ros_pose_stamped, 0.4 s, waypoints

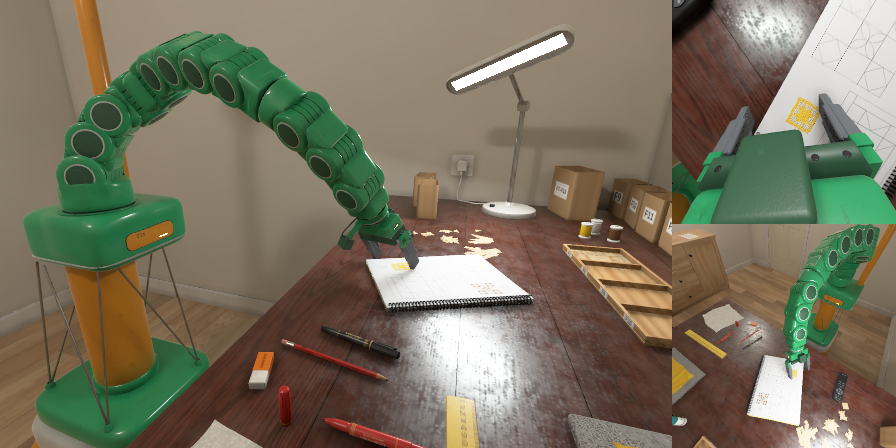R 830 122 782, 29 42 -86, 90 -42 9, 94. Camera 968 -623 1103, -34 89 -30, 94 35 -1
pose: {position: {x: 0.8302, y: 0.1219, z: 0.7823}, orientation: {x: -0.806, y: -0.528, z: -0.244, w: 0.103}}
gripper: {position: 0.0940}

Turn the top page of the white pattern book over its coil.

pose: {position: {x: 0.8343, y: 0.1138, z: 0.7834}, orientation: {x: -0.807, y: -0.528, z: -0.244, w: 0.104}}
